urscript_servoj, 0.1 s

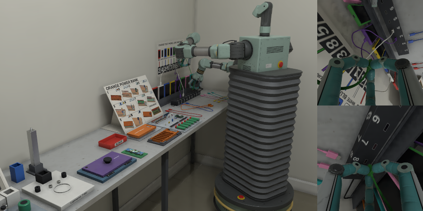R joints 59 -10 -42 42 51 -86 35, 679 60 64, 35 16 -92, 83 41 39, 10, tips 0 -10 132, 13 5 132, -13 5 132. L joints 84 33 -73 93 104 -125 124, 623 218 279, 39 17 -91, -80 -42 -42, 7, tips 0 9 133, 12 -5 133, -11 -5 133. Torso joints 388. Base. Camera -1354 1568 679, 83 -48 -29, -50 -87 0
servoj([1.0259, -0.1825, -0.7398, 0.7371, 0.8961, -1.5030, 0.6055]) # right
rq_move(237) # right
set_thumb([0.000, -0.010, 0.132]) # right
set_index([0.013, 0.005, 0.132]) # right
set_middle([-0.013, 0.005, 0.132]) # right
servoj([1.4704, 0.5768, -1.2663, 1.6304, 1.8150, -2.1745, 2.1713]) # left
rq_move(243) # left
set_thumb([0.000, 0.009, 0.133]) # left
set_index([0.012, -0.005, 0.133]) # left
set_middle([-0.011, -0.005, 0.133]) # left
set_torso([0.388])
set_base([0.000, 0.000, 0.0000])

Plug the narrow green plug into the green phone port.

servoj([1.0198, -0.1800, -0.7423, 0.7348, 0.8956, -1.4932, 0.5912]) # right
rq_move(255) # right
set_thumb([0.000, 0.005, 0.119]) # right
set_index([-0.010, -0.006, 0.111]) # right
set_middle([0.012, -0.007, 0.110]) # right
rq_move(236) # left
set_thumb([0.000, -0.008, 0.118]) # left
set_index([-0.014, 0.008, 0.109]) # left
set_middle([0.015, 0.008, 0.109]) # left
set_base([0.000, 0.000, -0.0002])
